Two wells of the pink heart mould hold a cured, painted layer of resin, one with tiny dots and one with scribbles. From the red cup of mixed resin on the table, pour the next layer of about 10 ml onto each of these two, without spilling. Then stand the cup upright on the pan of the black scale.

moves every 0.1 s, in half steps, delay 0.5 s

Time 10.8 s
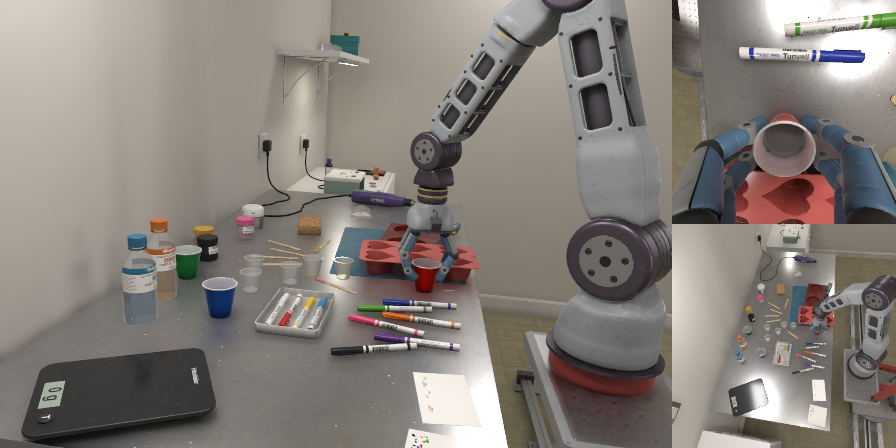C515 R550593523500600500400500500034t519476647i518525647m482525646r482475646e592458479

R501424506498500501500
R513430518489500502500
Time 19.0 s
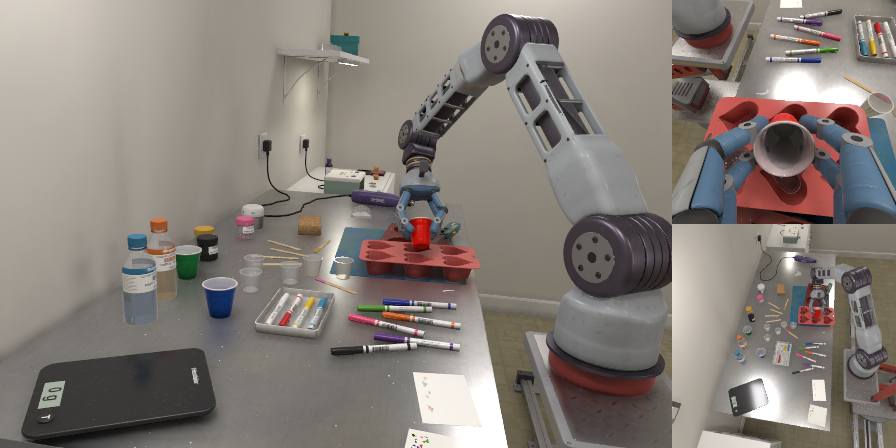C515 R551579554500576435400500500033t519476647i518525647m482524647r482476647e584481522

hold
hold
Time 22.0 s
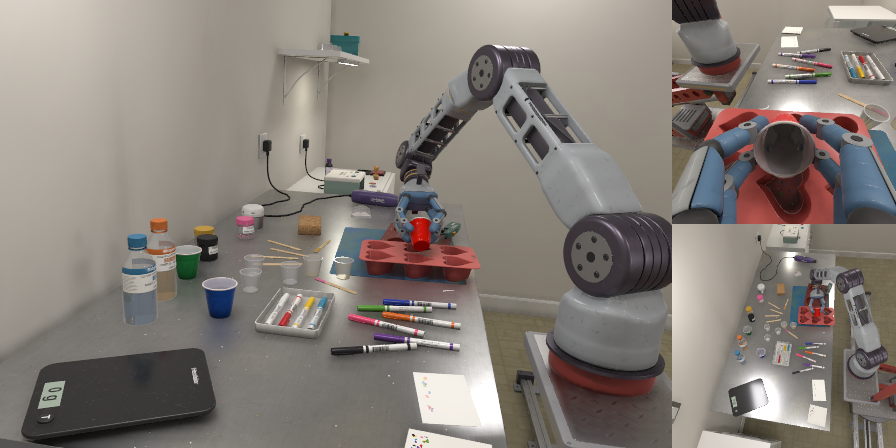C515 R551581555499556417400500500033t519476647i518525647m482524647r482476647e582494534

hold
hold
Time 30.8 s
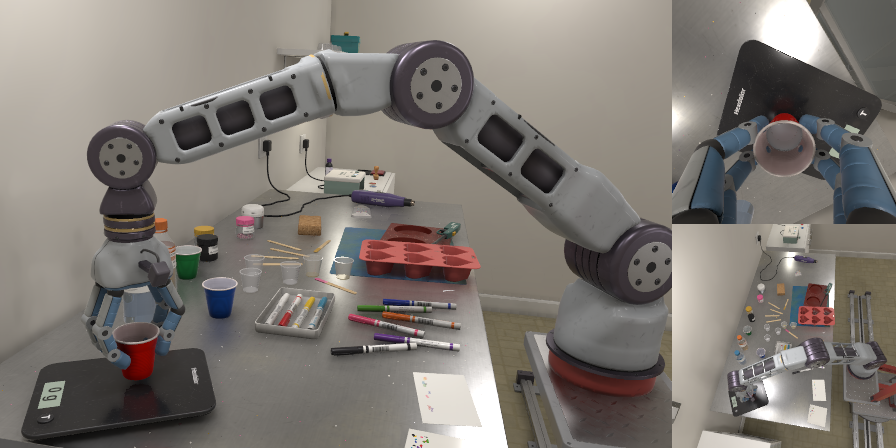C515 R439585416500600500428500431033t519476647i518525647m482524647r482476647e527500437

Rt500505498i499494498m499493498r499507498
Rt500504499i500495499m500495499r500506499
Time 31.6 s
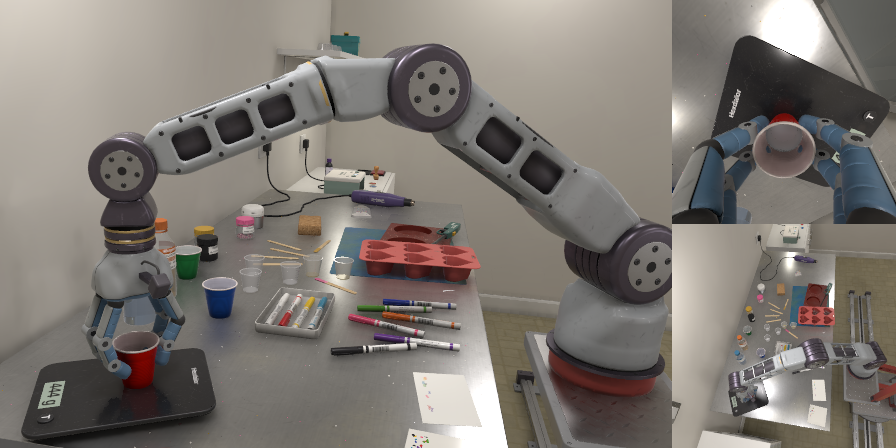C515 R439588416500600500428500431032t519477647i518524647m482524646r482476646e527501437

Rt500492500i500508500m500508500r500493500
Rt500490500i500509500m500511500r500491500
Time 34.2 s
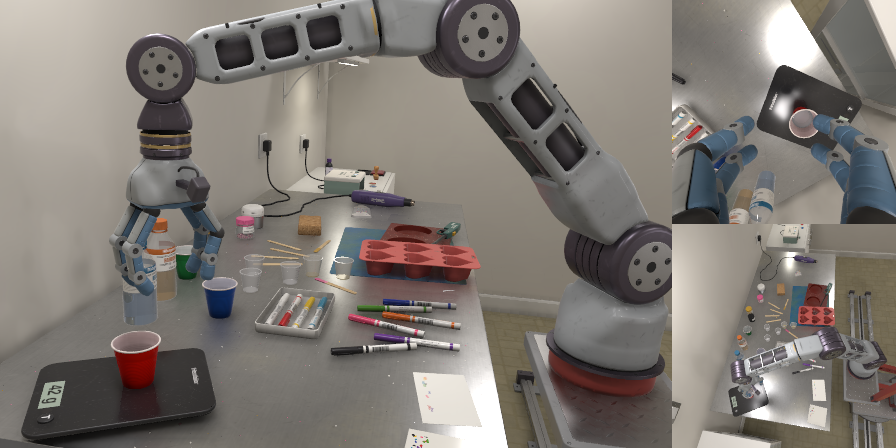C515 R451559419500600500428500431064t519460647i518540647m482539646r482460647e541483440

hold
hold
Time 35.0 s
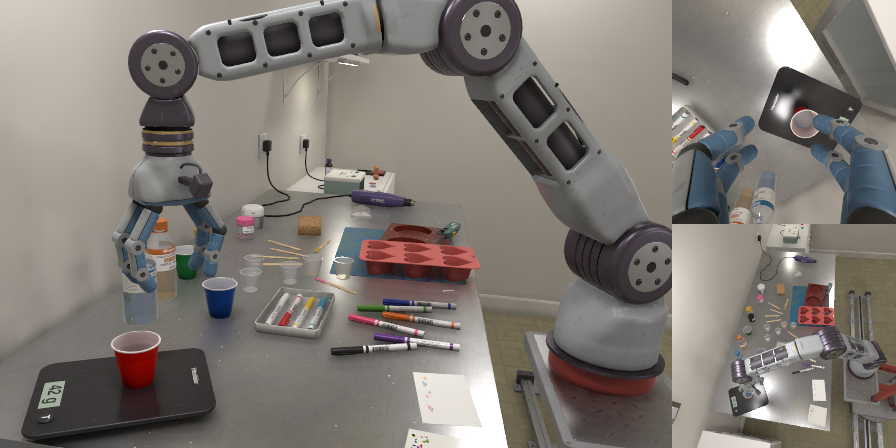C515 R451559419500600500428500431064t519460647i518540647m482539646r482460647e541483440

hold
hold
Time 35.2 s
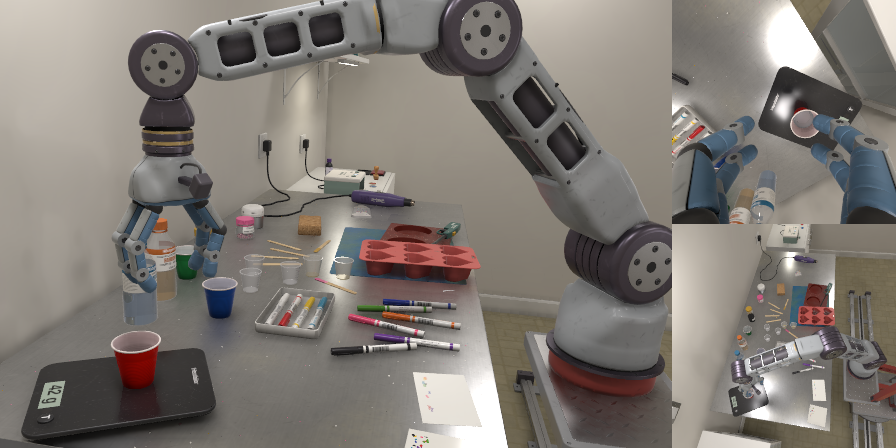C515 R451559419500600500428500431064t519460647i518540647m482539646r482460647e541483440

hold
hold
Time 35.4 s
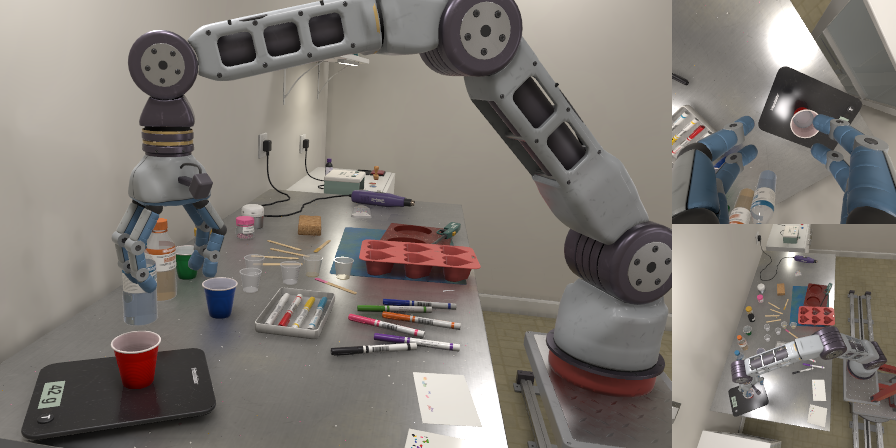C515 R451559419500600500428500431064t519460647i518540647m482539646r482460647e541483440

hold
hold
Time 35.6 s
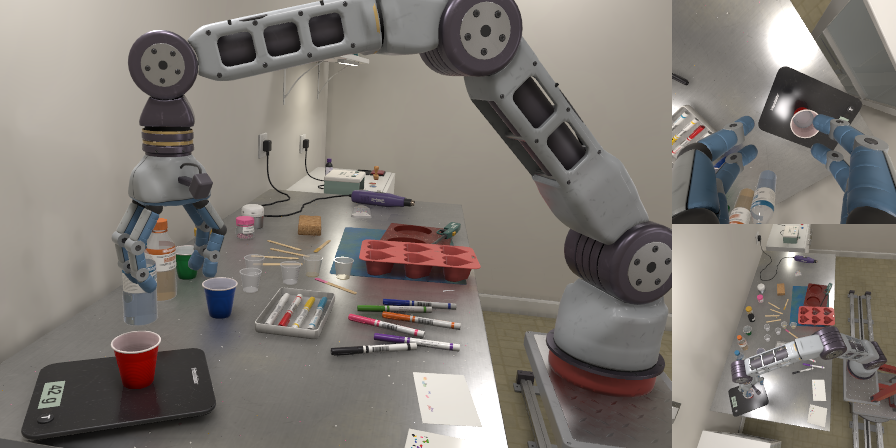C515 R451559419500600500428500431064t519460647i518540647m482539646r482460647e541483440

hold
hold
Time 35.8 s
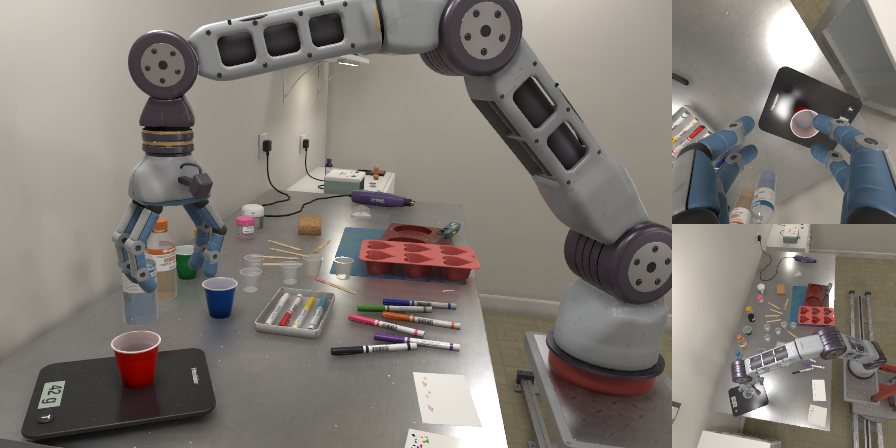C515 R451559419500600500428500431064t519460647i518540647m482539646r482460647e541483440

done
